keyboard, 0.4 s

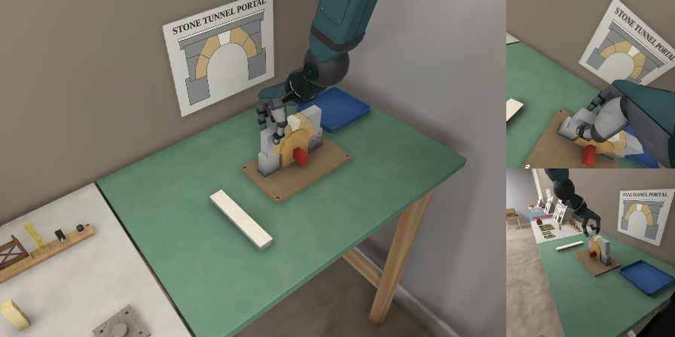R 8 537 681, -13 99 -6, -49 -1 87, 22, tips 15 21 124, 15 73 126, 7 42 71. Base. Camera 655, -4 69 73, 100 5 0

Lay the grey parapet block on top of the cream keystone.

> r6 s1 middle 0 1 2
